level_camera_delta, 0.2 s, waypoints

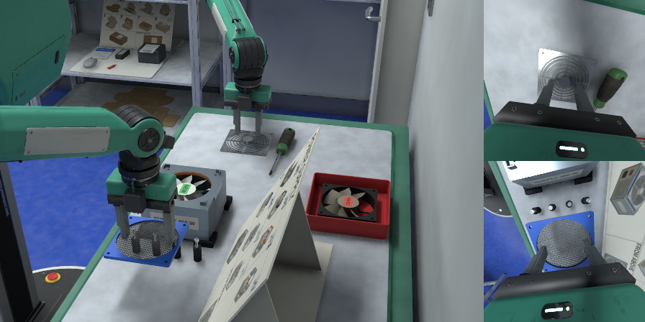R -171 677 875, 1 100 0, 98 -1 -22, 73. L 12 747 1398, 0 100 0, 98 0 -22, 42. Base. Camera 795, 0 52 86, 100 0 0

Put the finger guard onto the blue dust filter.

R509482533500500500504 L500500500500500500500 B500500500
